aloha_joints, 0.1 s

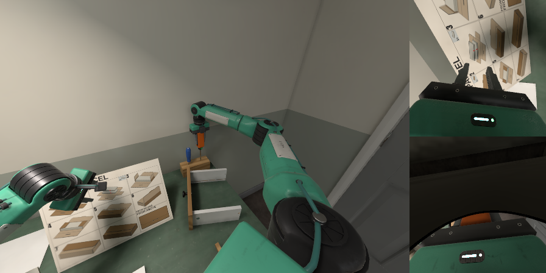R joints 85 62 -79 71 85 -95 24, 645 -563 223, -1 -1 -100, -27 -96 1, 42. L joints 72 21 -67 104 51 -86 -68, 637 -18 253, 50 -26 -83, -48 71 -51, 42. Torso joints 639. Base. Head -46 30. Camera 120 -67 675, 60 -62 -50, -72 -70 0
[1.257, 0.364, -1.168, 1.816, 0.894, -1.506, -1.181, 0.38, 1.484, 1.086, -1.387, 1.241, 1.491, -1.662, 0.425, 0.38, 0.639, 0.000, 0.000, 0.000, -0.797, 0.521]

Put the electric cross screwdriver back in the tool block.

[1.257, 0.365, -1.168, 1.817, 0.894, -1.506, -1.181, 0.38, 1.477, 1.086, -1.387, 1.242, 1.491, -1.657, 0.434, 0.29, 0.639, 0.000, 0.000, 0.000, -0.797, 0.522]
